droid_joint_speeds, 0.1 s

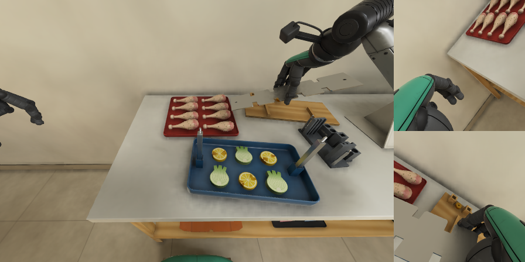R joints 70 51 -33 107 51 -98 39, 572 -272 198, 0 1 -100, 99 -12 0, 80, tips 15 1 125, 21 96 127, 4 95 126, -13 95 122, -28 96 107. L joints 81 114 -56 123 111 -62 -9, 394 407 204, 1 0 -100, -94 34 -1, 64, tips 15 -7 124, 24 -86 126, 6 -86 126, -10 -40 66, -21 -39 59. Torso joints 197. Base. Head 0 34. Camera 169 -1 426, 71 0 -71, 0 -100 0

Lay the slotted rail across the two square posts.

[0.00, 0.00, 0.00, -0.01, 0.00, 0.01, -0.01, 0.33, 0.000, 0.000, 0.000, 0.000, 0.000, 0.000, 0.000, 0.000, 0.000, 0.000, 0.000, 0.000, 0.000, 0.000, 0.000, -0.01, -0.01, 0.01, 0.00, -0.01, 0.00, 0.02, 0.33, 0.000, 0.000, 0.000, 0.000, 0.000, 0.000, 0.000, 0.000, 0.000, 0.000, 0.000, 0.000, 0.000, 0.000, 0.000, 0.000, -0.142, 0.163, 0.01, 0.00, 0.00]
